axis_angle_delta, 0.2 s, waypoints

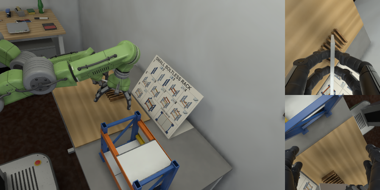R 544 -244 254, -15 9 -98, -83 53 18, 126, tips 18 -74 146, 18 74 147, -18 74 147, -18 -74 147. L 596 5 178, 40 35 -85, 63 56 53, 1, tips 18 8 146, 18 -9 146, -18 -9 146, -18 9 146. Base. Camera 252 -826 872, 46 60 -65, 85 -51 13

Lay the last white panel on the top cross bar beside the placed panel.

right position: 0.4 2.0 -2.7; rotation: 0.29 0.30 0.91 6.9; gripper: 12.6; thumb: 0.0 0.0 0.0; index: 0.0 0.0 0.0; middle: 0.0 0.0 0.0; ring: 0.0 -0.1 0.0
left position: -1.0 -1.7 0.1; rotation: 0.32 -0.46 -0.83 12.4; gripper: 0.0; thumb: 0.0 -2.3 -1.3; index: 0.0 3.3 -2.1; middle: 0.0 3.3 -2.1; ring: 0.0 -3.3 -2.1
base: 0.0 0.0 0.0
